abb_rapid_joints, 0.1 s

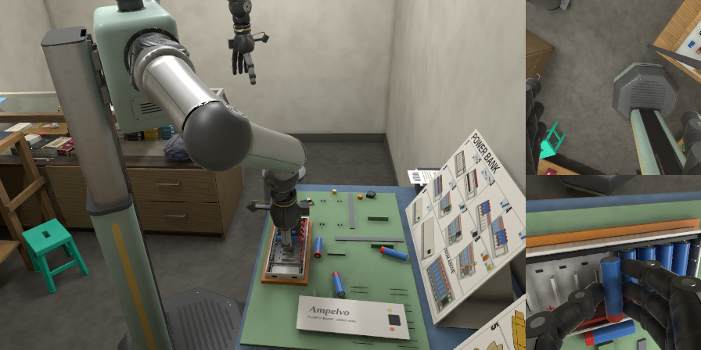R joints 72 88 -112 131 -43 -18 58, 308 -323 47, 13 24 -96, 45 85 27, 14, tips 0 -17 145, 23 15 146, 0 15 146, -23 15 147. L joints -28 133 30 129 -61 25 -113, 414 298 302, 0 0 -100, 0 -100 0, 126, tips 0 76 145, 23 -74 147, 0 -74 147, -23 -74 147. Torso joints 796. Base. Camera 0 -1123 735, 26 83 -50, 94 -34 -7
T_ROB_R: MoveAbsJ [72.2,88.2,-112.1,130.9,-43.2,-17.9,57.9], vmax, fine, tool0;
T_ROB_R: g_MoveTo 13.6;
T_ROB_R: Set_thumb [0.0,-16.6,144.8];
T_ROB_R: Set_index [23.0,14.8,146.3];
T_ROB_R: Set_middle [0.0,14.7,146.3];
T_ROB_R: Set_ring [-23.0,14.7,146.6];
T_ROB_L: MoveAbsJ [-27.7,132.8,30.1,129.5,-60.9,24.6,-112.6], vmax, fine, tool0;
T_ROB_L: g_MoveTo 126.1;
T_ROB_L: Set_thumb [0.0,75.7,144.9];
T_ROB_L: Set_index [23.0,-74.1,146.5];
T_ROB_L: Set_middle [0.0,-74.1,146.5];
T_ROB_L: Set_ring [-23.0,-74.1,146.5];
Set_torso [795.8];
Set_base [0.0,0.0,0.0];

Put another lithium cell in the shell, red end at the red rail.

T_ROB_R: MoveAbsJ [71.7,87.8,-112.4,130.5,-42.4,-18.1,57.5], vmax, fine, tool0;
T_ROB_R: g_MoveTo 0.4;
T_ROB_R: Set_thumb [0.0,-6.8,140.5];
T_ROB_R: Set_index [23.0,9.2,144.5];
T_ROB_R: Set_middle [0.0,9.3,144.5];
T_ROB_R: Set_ring [-23.0,9.4,144.7];
Set_base [0.0,0.1,0.0];
